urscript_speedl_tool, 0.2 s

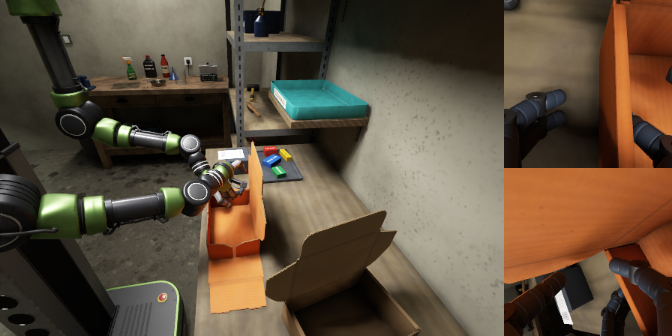R -31 470 644, 43 60 67, -24 79 -56, 58, tips 0 -31 146, 12 30 147, -12 58 146. L -83 576 671, 56 83 5, 10 0 -100, 45, tips 0 32 146, 12 -30 147, -12 -29 146. Base. Camera 599, 1 55 84, 100 -1 0

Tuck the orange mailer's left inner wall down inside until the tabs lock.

speedl(in_tool([0.114, 0.193, -0.219, -0.46, -0.11, -0.32]), a=5) # right
rq_move(150) # right
set_thumb([0.000, 0.000, 0.000]) # right
set_index([0.000, 0.000, 0.000]) # right
set_middle([0.000, -0.105, 0.012]) # right
speedl(in_tool([0.027, 0.021, 0.003, 0.11, -0.32, 0.02]), a=5) # left
rq_move(166) # left
set_thumb([0.000, 0.000, 0.000]) # left
set_index([0.000, 0.000, 0.000]) # left
set_middle([0.000, 0.000, 0.000]) # left
set_base([0.000, 0.000, 0.00])
